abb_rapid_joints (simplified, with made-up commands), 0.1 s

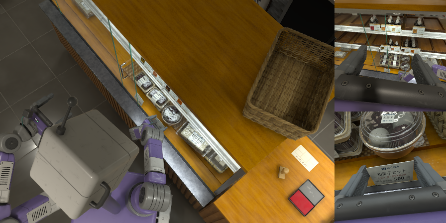R joints -3 109 3 59 56 -63 152, 547 -114 15, 59 -53 -61, -66 -75 0, 94. L joints -17 -50 -14 124 14 46 123, 277 234 780, 82 -50 -29, -56 -81 -20, 94. Torso joints 278. Camera -137 -215 1922, 37 3 -93, 15 -99 3
T_ROB_R: MoveAbsJ [-2.6,109.4,3.3,59.3,56.2,-62.8,151.6], v10, fine, tool0;
T_ROB_R: g_MoveTo 94.0;
T_ROB_L: MoveAbsJ [-16.7,-50.0,-13.7,123.6,13.7,45.5,122.6], v10, fine, tool0;
T_ROB_L: g_MoveTo 94.0;
Set_torso [278.3];

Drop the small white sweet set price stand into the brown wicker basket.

T_ROB_R: g_MoveTo 91.0;
